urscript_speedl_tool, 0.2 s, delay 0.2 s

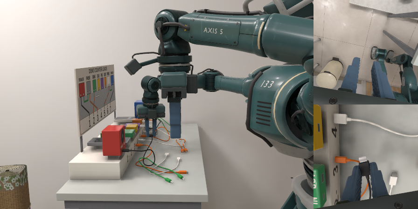R -34 312 1337, -3 99 12, 98 1 19, 16. L 34 150 663, 0 100 0, 9 0 100, 22. Base. Camera 392, 0 14 99, 100 3 0

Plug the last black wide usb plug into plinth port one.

speedl(in_tool([-0.105, -0.086, -0.020, 0.13, 0.00, -1.07]), a=5) # right
rq_move(255) # right
speedl(in_tool([0.000, 0.000, 0.000, 0.00, 0.00, 0.00]), a=5) # left
rq_move(205) # left
set_base([0.000, 0.000, 0.00])
